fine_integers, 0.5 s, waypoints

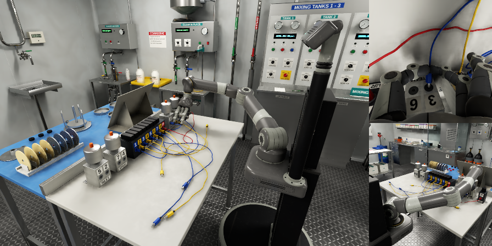R 685 -201 36, 5 24 -97, 2 97 24, 0, tips 0 -13 158, 30 95 176, 0 8 160, -30 96 176. Base. Camera 48 1048 668, 41 -81 -42, -90 -45 -2
68458,-20134,3622,455,30730,3706,0,0,-1342,15789,3034,9487,17594,0,761,16029,-3034,9649,17569,0,0,0

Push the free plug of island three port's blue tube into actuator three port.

69196,-20122,3690,443,30743,3710,0,0,-852,15590,3034,9576,17586,0,-123,15548,-3034,9483,17649,-23,0,-5
